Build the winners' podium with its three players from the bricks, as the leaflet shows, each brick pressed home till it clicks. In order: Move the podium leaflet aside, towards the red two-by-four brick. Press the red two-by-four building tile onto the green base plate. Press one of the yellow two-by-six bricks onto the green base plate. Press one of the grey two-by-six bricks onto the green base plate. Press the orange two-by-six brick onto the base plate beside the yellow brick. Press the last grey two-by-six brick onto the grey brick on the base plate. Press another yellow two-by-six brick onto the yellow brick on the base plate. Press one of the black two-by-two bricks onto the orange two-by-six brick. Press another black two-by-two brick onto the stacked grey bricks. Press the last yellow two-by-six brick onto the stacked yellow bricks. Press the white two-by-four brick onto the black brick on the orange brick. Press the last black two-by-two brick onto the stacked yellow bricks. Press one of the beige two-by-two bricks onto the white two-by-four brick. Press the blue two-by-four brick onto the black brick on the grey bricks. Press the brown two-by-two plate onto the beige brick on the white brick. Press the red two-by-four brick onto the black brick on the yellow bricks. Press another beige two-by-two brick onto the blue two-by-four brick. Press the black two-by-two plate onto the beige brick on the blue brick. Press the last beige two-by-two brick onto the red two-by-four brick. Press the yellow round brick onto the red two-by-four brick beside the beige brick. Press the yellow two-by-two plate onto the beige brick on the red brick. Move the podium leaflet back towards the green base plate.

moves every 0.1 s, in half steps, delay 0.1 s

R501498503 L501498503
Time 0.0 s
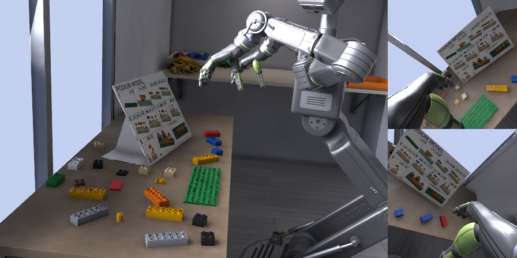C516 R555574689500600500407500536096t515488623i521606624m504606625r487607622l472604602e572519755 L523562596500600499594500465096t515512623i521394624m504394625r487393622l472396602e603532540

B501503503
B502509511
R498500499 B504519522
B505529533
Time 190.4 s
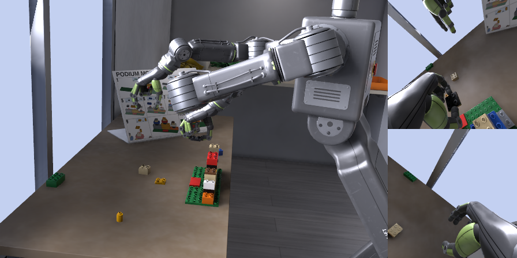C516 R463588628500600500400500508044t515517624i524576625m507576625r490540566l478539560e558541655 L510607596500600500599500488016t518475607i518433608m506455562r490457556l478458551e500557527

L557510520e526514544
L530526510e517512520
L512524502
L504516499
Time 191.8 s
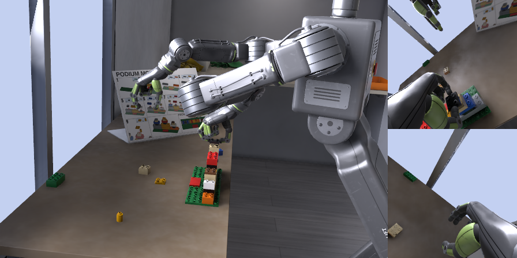C516 R463588628500600500400500508044t515517624i524576625m507576625r490540566l478539560e558541655 L521612600500600500599500490016t518475607i518433608m506455562r490457556l478458551e504561532

L501502496514500494500
L501504496
L503506499
L503506499
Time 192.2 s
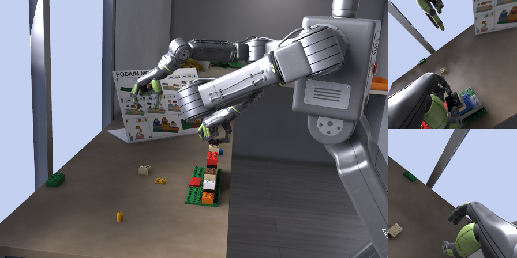C516 R463588628500600500400500508044t515517624i524576625m507576625r490540566l478539560e558541655 L521613600503600508599498490016t518475607i518433608m506455562r490457556l478458551e504562529

L503506499
L503506499
hold
hold
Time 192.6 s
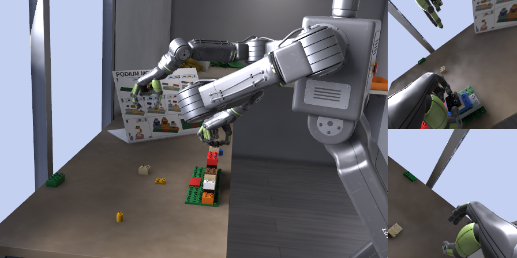C516 R463588628500600500400500508044t515517624i524576625m507576625r490540566l478539560e558541655 L521614600503600508599498490016t518475607i518433608m506455562r490457556l478458551e504563529

hold
Lt500495498i501506498
L501498498t501500500i500501500
L501496498t500502500i500498500
L501494498t499505501i499496500
L501488498t498507500i499493500m500501503r500501502l500501501
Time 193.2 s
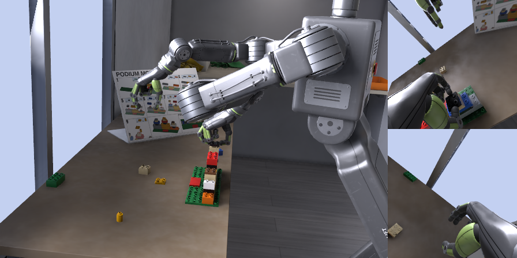C516 R463588628500600500400500508044t515517624i524576625m507576625r490540566l478539560e558541655 L521614600503600508599497490019t518477607i518431608m506455562r490457556l478458551e504563528

L503482499497500501500t499504499m500501506r500503503l501503503
L504478501491500503500t499501499r500502506l500501504
L505478504486500506500t500494499i500505500m500501509r500501509l501502508
L503484503488500505500r500500507
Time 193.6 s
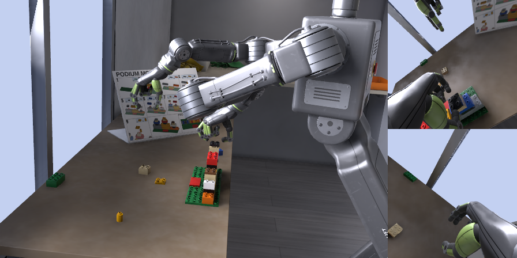C516 R463588628500600500400500508044t515517624i524576625m507576625r490540566l478539560e558541655 L521610600501600502599499490024t516480607i517427608m506456569r490460562l478460555e505561532

L503492499495500503500
Lt501497500i501505500e497492503
L501500498i501505500
L503502499i501505500
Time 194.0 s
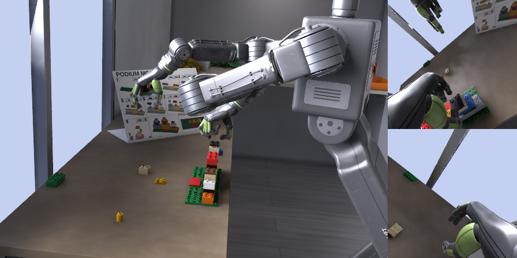C516 R463588628500600500400500508044t515517624i524576625m507576625r490540566l478539560e558541655 L521609600500600500599500490014t517475606i518434608m506457574r490460566l479461560e505559534

L503504499t500497500i500505500
Lt500496500i500505500
L501502498t500496500i500505500
L501502498t500496500i501506500
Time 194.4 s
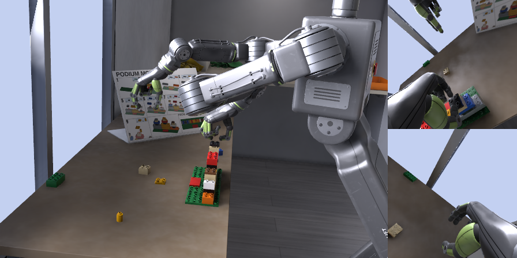C516 R463588628500600500400500508044t515517624i524576625m507576625r490540566l478539560e558541655 L522610600500600500599500490008t517471607i518440608m506457574r490460566l479461560e505560534

L501504496t500496500i501506500
L501506496t500496500i501506500
L503508499t500496500i500505500
L503512499t500496499i500504499
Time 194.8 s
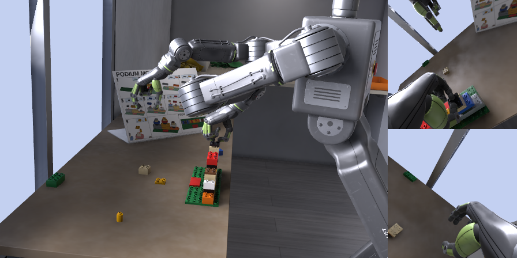C516 R463588628500600500400500508044t515517624i524576625m507576625r490540566l478539560e558541655 L521612600500600500599500490000t517466607i519447608m506457574r490460566l479461560e505560534

L505516497t500496500
L506518495t500496500
L508520496
L506520495t501497501
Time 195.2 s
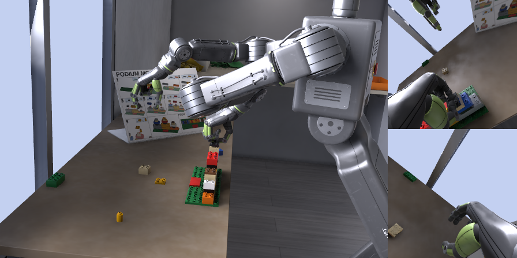C516 R463588628500600500400500508044t515517624i524576625m507576625r490540566l478539560e558541655 L522614600499600501599501490000t517461605i520450606m506457574r490460566l479461560e506562534

L503518497
Lt501498502
hold
L501514498t501506502i498489502
L499498497t501508502i498487502
L495480496t502509503i498486503
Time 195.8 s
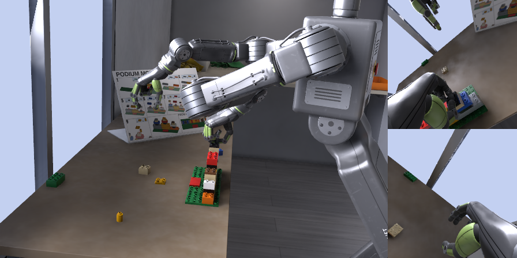C516 R463588628500600500400500508044t515517624i524576625m507576625r490540566l478539560e558541654 L522614600500600501599500490000t517461604i519447605m506457574r490460566l479461560e506562533

L490460493t501506502i498489503
L484450484t500507500i499492500e480472490
L463462463t499507500e468472461
L441482441e463478432
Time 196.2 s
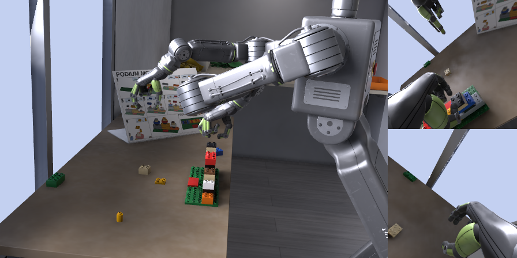C516 R463588628500600500400500508044t515517624i524576625m507576625r490540566l478539560e558541655 L519606598500600500599500490012t518472607i517432608m506457574r490460566l479461560e501557530

L428502431t499503500e463484411
L424514430e470486404
L424520430e478486403
R503500497 L426520428e485486403
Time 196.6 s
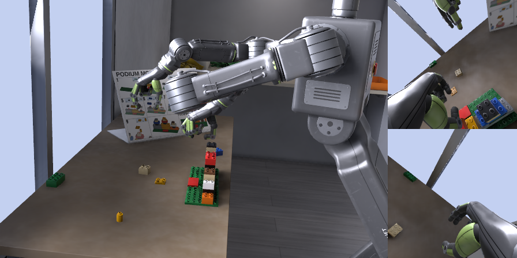C516 R462588628500600500400500508044t515517624i524576625m507576625r490540566l478539560e558541655 L503607584500600500599500490017t517476607i517430607m506457574r490460566l479461560e495554510

R504514487500502500500e495502494 L429520425e492484405
R505530470500504500500 L432520424e499484405
R504546453500506500500 L435520421502498501500e504482407
R508564442500508500500 L438522417
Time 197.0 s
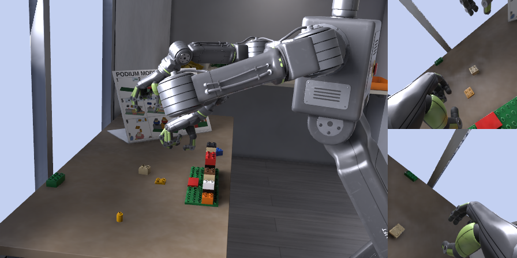C516 R463593624500600500400500510044t515517624i524576625m507576625r490540566l478539560e557543652 L488612568500600500599500490017t517476607i517430607m506457574r490460566l479461560e494550489

R509570433500508500500 L443522415
R509570432500508500500 L446520413
R509572433500508500500 L451520411e525480422
R509572438499508502500 L455520410e528478427
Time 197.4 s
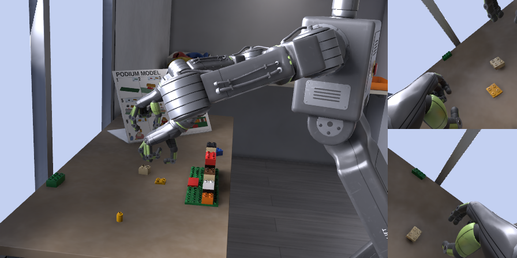C516 R464608610500600500401500516044t515517624i524576625m507576625r490540566l478539560e554552644 L476617549500600500600500490017t517476607i517430607m506457574r490460566l479461560e499547470

R509564446499508502500 L458520409e531478430
R507554458500506500500 L461520406e534478433
R504538474500504500500 L463520406e536482440
R504528487 L465520407e535484448
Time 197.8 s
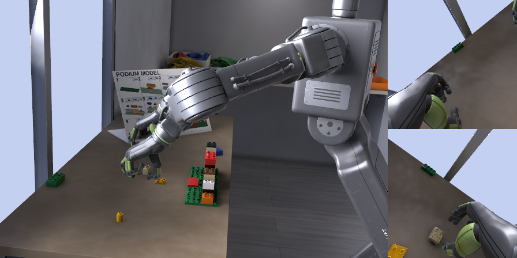C516 R465622599500600500402500521044t515517624i524576625m507576625r490540566l478539560e552559636 L466622529500600500600500490017t517476607i517430607m506457574r490460566l479461560e506542456

R503512497 L467520418499498502500e527484460
L473520433
L482518457
L491516474
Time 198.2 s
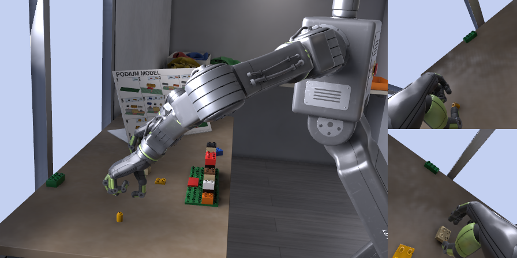C516 R465625598500600500402500521044t515517624i524576625m507576625r490540566l478539560e552560635 L459627512500600500600500491017t517476607i517430607m506457574r490460566l479461560e511540449

L499510489500500500500
hold
L502496501
hold
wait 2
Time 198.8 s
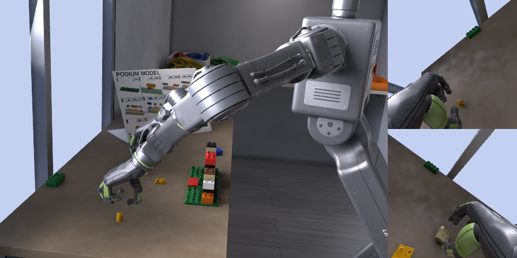C516 R465625598500600500402500521044t515517624i524576625m507576625r490540566l478539560e552560635 L459629510500600500600500491017t517476607i517430607m506457574r490460566l479461560e512540449

hold
R504498501 L501498503
hold
L503496503
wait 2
R501514503t500503500i500499500m500499500 L502498501
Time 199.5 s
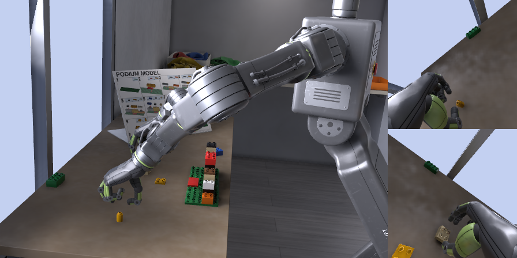C516 R465625598500600500402500521044t515517624i524576625m507576625r490540566l478539560e552560635 L459629510500600500600500491017t517476607i517430607m506457574r490460566l479461560e512540449

R501530503500502500500t501507500i499496500m500497500r500500498l501500498
R503536503t500502500i500499500m500499500r500501500l501500500
R502530501t500499500r500500501
R502522501l500500501
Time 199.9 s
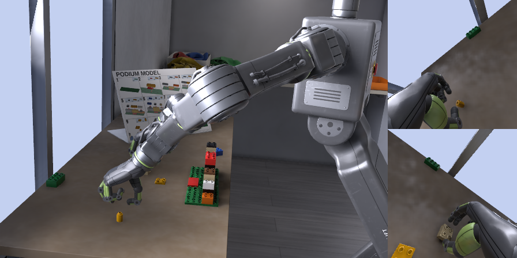C516 R465631599501600500402501522038t515521624i524574625m507575625r490540565l479539559e553563632 L459629510500600500600500491017t517476607i517430607m506457574r490460566l479461560e512540449

R502510501t500504500i500495500m500496500
R504504501t500504500i500495500
Rt500504500i500495500m500496500
Rt500504500i500495500m500496500
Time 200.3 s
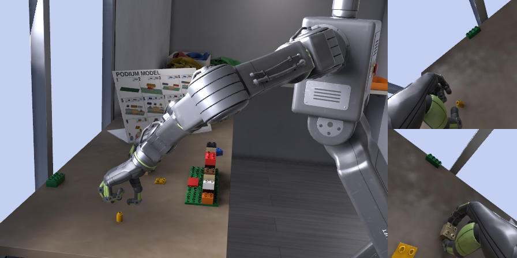C516 R465634599500600500402500522033t515523624i524571625m507572625r490540566l479539560e553564631 L459629510500600500600500491017t517476607i517430607m506457574r490460566l479461560e512540449

R502498501i500495500m500496500
Rt500503500i500495500m500496500
Rt500501500i500499500m500501500
Rt500508498i499496499m500498499r500500499l500500499
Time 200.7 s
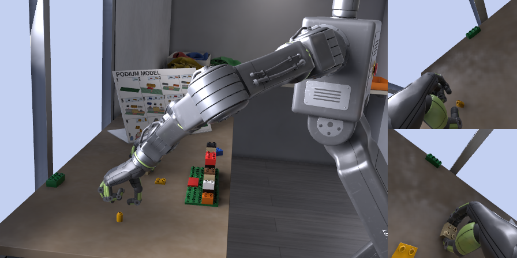C516 R465634599500600500402500522029t515524625i524567626m507568625r490540566l479539560e553564631 L459629510500600500600500491017t517476607i517430607m506457574r490460566l479461560e512540449

R504494501t501516496i499493498m499494498r500500497l500500497
R506478500t502521494i498490497m499491497l501500497e497486510
R514458496t502519495r500500497
R538446487499498502500t502519495i498489497m500491497r500500497l501501497
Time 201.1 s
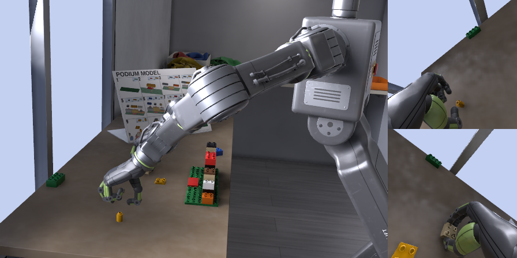C516 R466631598500600500402500522027t515526624i524567625m506568625r490540564l479539557e553562634 L459629510500600500600500491017t517476607i517430607m506457574r490460566l479461560e511540449

R562442478500496500500i499489497r500500497
R577442474500496500500r500500497
R583444470500494500500r500500497l500500498e521486540
R586448469e518486535
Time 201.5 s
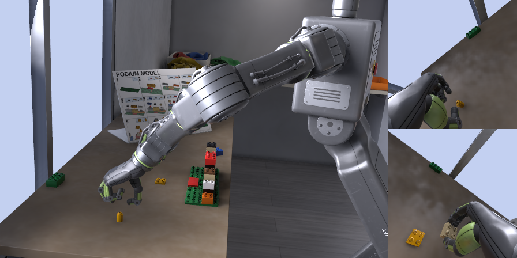C516 R479619593499600500402499520026t515526624i524567625m506568625r490540560l479540554e558560644 L459629510500600500600500491017t517476607i517430607m506457574r490460566l479461560e512540449

R586450469501494498500e514488528
R586450469501494498500r500501498l500501498e512492523
R586448467499494497500e509492518
R586448467499494497500e505492510
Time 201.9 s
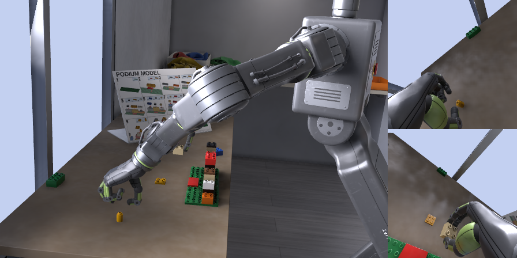C516 R496609586499600500401499516026t515526624i524567625m506568625r491540558l479540552e561558649 L459629510500600500600500491017t517476607i517430607m506457574r490460566l479461560e511540449

R584452468500494500500r499501499l500501499e503494505
R581466471500496500500
R571484474501496498500
R550508480r500502499
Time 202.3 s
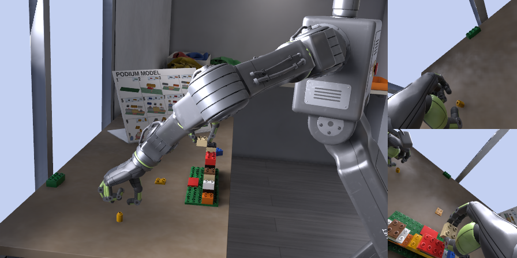C516 R514601580499600500401499512026t515526624i524567625m506568625r490541556l478542551e562559650 L459629510500600500600500491017t517476607i517430607m506457574r490460566l479461560e511540449

R529524488
R512522495
R504514499
R502506501500498500500
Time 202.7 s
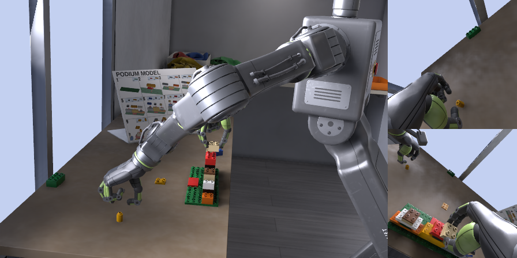C516 R519605577500600500401500511026t515526624i524567625m506568625r490543556l478542551e563562649 L459629510500600500600500491017t517476607i517430607m506457574r490460566l479461560e511540449

R503502503
hold
R502498501
hold
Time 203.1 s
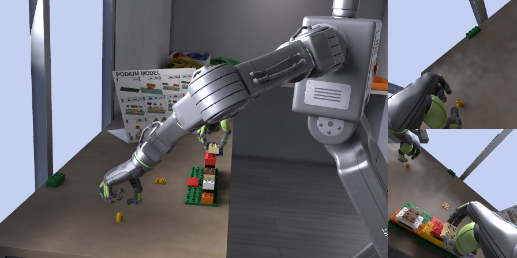C516 R519606577500600500401500510026t515526624i524567625m506568625r490543556l478542551e564562649 L459629510500600500600500491017t517476607i517430607m506457574r490460566l479461560e511540449

hold
R496500501
R490502499497500501500
R494502500
R500504500e497496501
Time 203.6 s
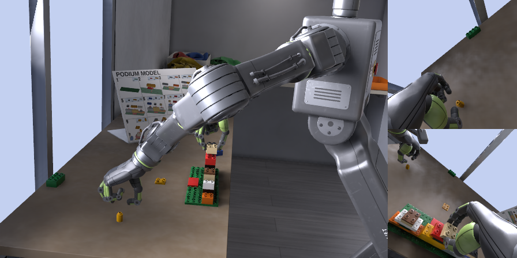C516 R517606577500600499401500510026t515526624i524567625m506568625r490543556l478542551e564562649 L459629510500600500600500491017t517476607i517430607m506457574r490460566l479461560e511540449

R502504501
R502506501
R504506501
R504506501
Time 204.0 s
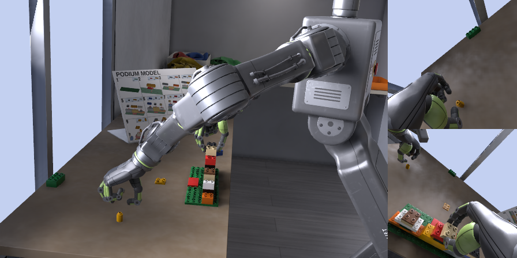C516 R517608577500600499401500510026t515526624i524567625m506568625r490543556l478542551e564562649 L459629510500600500600500491017t517476607i517430607m506457574r490460566l479461560e511540449

hold
hold
R502506501t503522494i498488497m499490497
R502510501t504524492i498487496m499489496
R504518501t504525492
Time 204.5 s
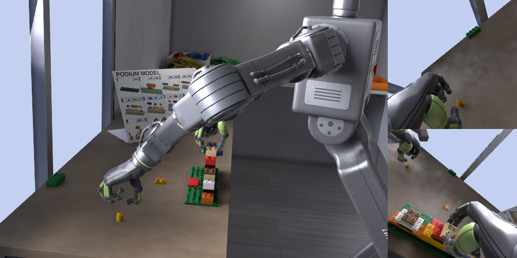C516 R517608577499600499401499510026t515526624i524566625m506567625r490543556l478542551e564562649 L459629510500600500600500491017t517476607i517430607m506457574r490460566l479461560e511540449

R504526501
R504522501
Rt503525492
hold
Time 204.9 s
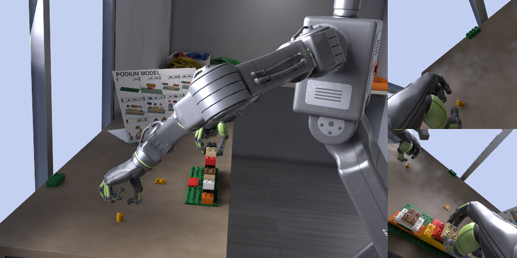C516 R517609577498600499401499510026t514525624i523566625m506566624r490543556l478542551e564563649 L459629510500600500600500491017t517476607i517430607m506457574r490460566l479461560e511540449

hold
R506510502t503523494i499490498m500492498 L499514502t500498500i500501500
R506502502t502516496i499493498m500494498 L497530501t500495499i500504499m500500498r500500498l500499498
R504500501t501505499i500497499m500498499 L499534502t500498500i500501500m500499500r500500499l500499500
R504500501t500499500i500500499m500500499 L500530500t500496499i500504499m500500498r500500498l500499499
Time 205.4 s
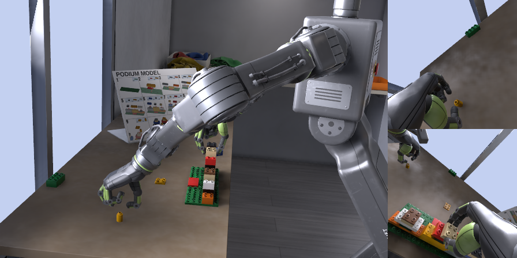C516 R517609577499600499401499510026t514525624i523566625m506567624r490543556l478542551e564563649 L458634510500600500600500491014t517473606i517432607m506457573r490460565l479461559e511543451

R504498501t500497500i500503500m500503500 L502520501t500502500i500500501m500500501r500500501l500500501
R504494501t500495500i500505500m500505500 L504510501t500498500i500504501
R503476503t500494500i500508501m500507501r500498504l500499504 Lt500498501i500504501
R496454505t500496500r500499504l500499503 L502500501i501505500m500500501
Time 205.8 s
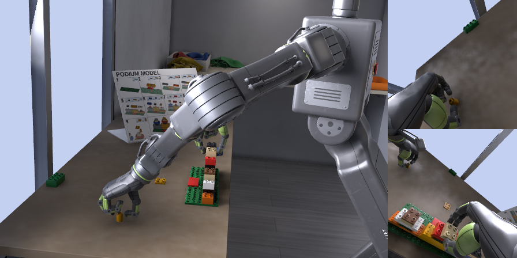C516 R517608577500600499401500510035t514521624i523570625m506571624r490543556l478542551e564562649 L458638510500600500600500491011t517472606i517434608m506457574r490460566l478461559e510544452

R470442516500504500500r500498507l501498506e479464506 Lt501497500i501505500
R443446526500506500500i500501500l500499503e477458505 Lt501497500i501505500
R423466536502508501500r500500504e484466505 Li500505500
R413490542500508500500t501500501r500500502l500500502e487478500 Lt500497500i500505500
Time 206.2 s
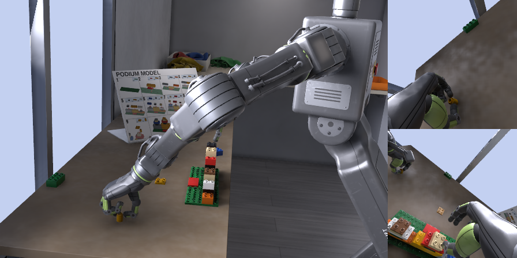C516 R508598581500600499401500513042t514518624i523575626m506575625r490540563l478540556e560555650 L458638510500600500600500491005t518468607i518440608m506457574r490460566l478461560e510545452

R406502546500510500500r500500502e487486494 Lt500500498i500502498m500500499
R408506544500510500500e485488489 Lt500497497i501504497m500500497r500500498l501500498
R418504539501508503500r500500502l500500502 Lt500494497i501506496r500500497
R431506533501506503500 L504494501m500500497l501500497
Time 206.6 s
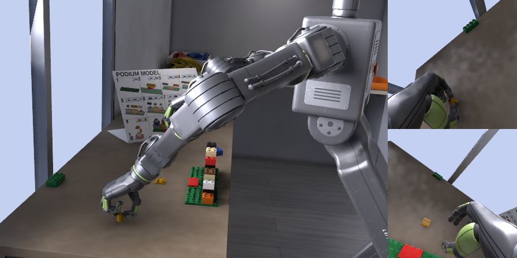C516 R489598590501600499402501520042t515518625i523575626m506575625r490541565l478539558e557552648 L458638510500600500600500491004t518468606i518441608m506457572r490460565l479461559e510544452

R450502526499506502500 L509476505t500493497i501508496m500500497r500500497
R470500516500504500500l501500500 L515456513500502500500t500496498i501506497m500500497r500500497l501500498
R489500507 L535448534500506500500t500498499i501505498m500500497l500500498
L557448558500508500500m500500497r500500497l500500498
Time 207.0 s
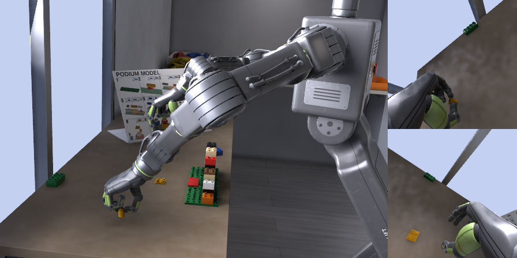C516 R478599595501600500403501523042t515518625i523575626m506575625r490541566l479539559e555551646 L460632512500600500599500490003t518467606i518441608m506457569r490460561l479461556e511542450

L569454568500510500500m500500497r500499498l500500498e487498515
L573458574500512500500t500496498i501506497m500500497r500499498l500499498e482504524
R501498503 L573462574498512499500i501507497m500499498r500499498l500499498e478508529
L573462574498512499500t500495497i501508496m500499498e476512536
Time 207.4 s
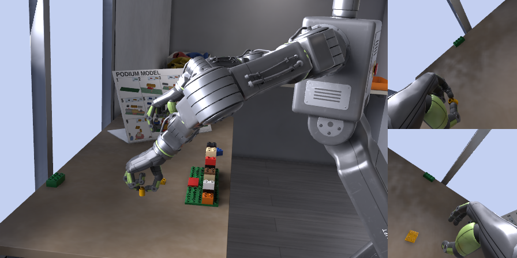C516 R479599595500600500403500523042t515518625i523575626m506575625r490541566l479539559e555552646 L475623527500600500598500482003t518467606i518441608m507456565r490459559l479460553e508543454

L573460574500512500500t500494497r500499498l500499498e473514544
L573460574500512500500t500493496i502509495m500499499e471516552
L573462574500512500500t500494497i502508495l500499499e469518559
L573462574500510500500t500493497i502509495r499499499e469522572
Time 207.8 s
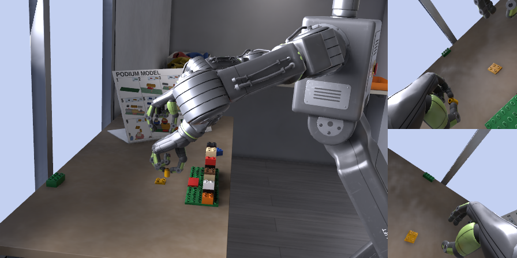C516 R478599595500600500403500523042t515518625i523575626m506575625r490541566l479539559e555551646 L489615543500600500596500474004t518467606i518441609m506455563r490458557l478459551e502546465

L573462574498510499500t500494497i501508495m500500499e468522580
L571462573498512499500t500495497i501507496r499498499e470518587
L568464570500512500500t500497498i501505497r500499500e477516591
L564468562500510500500t500498498m500500501r500500501e485516587
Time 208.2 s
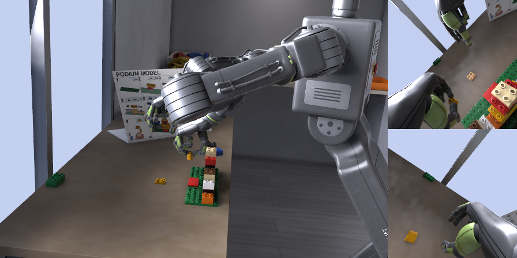C516 R478599595500600500403500523042t515518625i523575626m506575625r490541566l479539559e555551646 L504607559500600500594500466004t518467606i518441608m507455562r490457556l478458551e496550483

L551478550500508500500t500498499m500500502l501500501e491514573
L537490537500506500500e496512553
L522500522r500500501
L512504510
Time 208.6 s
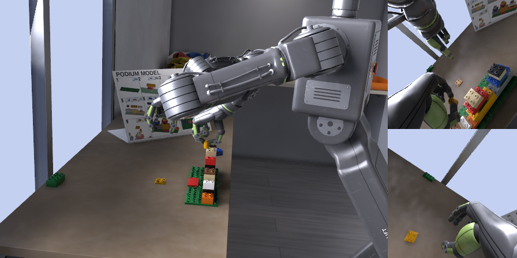C516 R478599595500600500403500523042t515518625i523575626m506575625r490541566l479539559e555552646 L514604569500600500592500461004t518467607i519441608m506455564r490458557l479458552e495553496

L506504502
L504502501501502498500
hold
L502498501500500500500
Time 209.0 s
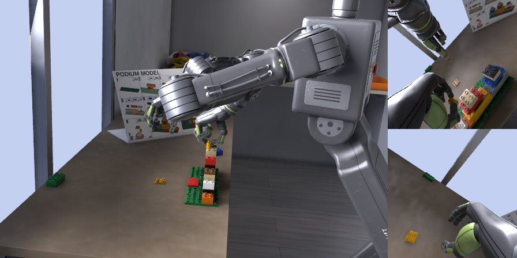C516 R478599595500600500403500523042t515518625i523575626m506575625r490541566l479539559e555552646 L515605569500600500592500461004t518467607i519441608m506455564r490458557l479458552e495554496

Lt500497498
Li501506497r500500499
Lm500500499
Ll500500499
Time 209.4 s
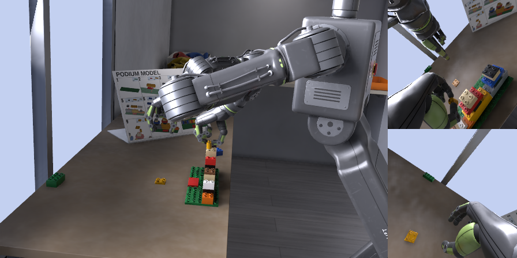C516 R478599595500600500403500523042t515518625i523575626m506575625r490541566l479539559e555552646 L515605569500600500592500461004t518467606i519441608m506455564r490458557l479458552e495554496

L503500499
L503500497
hold
hold
hold
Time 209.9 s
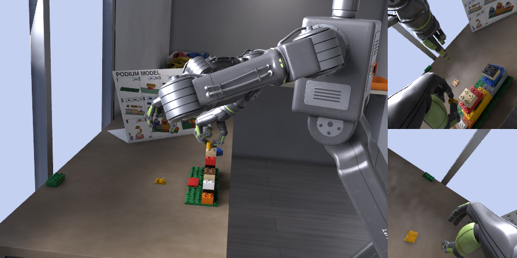C516 R478599595500600500403500523042t515518625i523575626m506575625r490541566l479539559e555552646 L515605569500600500592500461004t518467606i519441608m507455563r490458557l478458551e495554496

Rt500499500i500502500m501499500
Rt500493501i499509502m500491497
Rt500482501i496519501m499476480
Rt500475499i493525499m499470459
Rt500477497i494521496m501479459
Ri495512497m501493475
